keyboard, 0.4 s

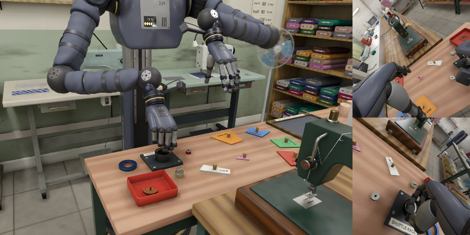R -13 394 742, 0 100 0, 44 0 -90, 0, tips 18 37 106, 20 52 108, 7 44 71, -10 40 63, -21 39 56. L 141 221 875, 0 100 0, -44 0 90, 96, tips 15 12 123, 21 -106 124, 4 -106 125, -13 -107 122, -28 -104 102. Camera 434, 1 36 93, 100 -4 0

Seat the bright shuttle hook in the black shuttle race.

R> a1 r7 s1 middle 0 0 -3 ring 0 1 -2 little 0 1 -2
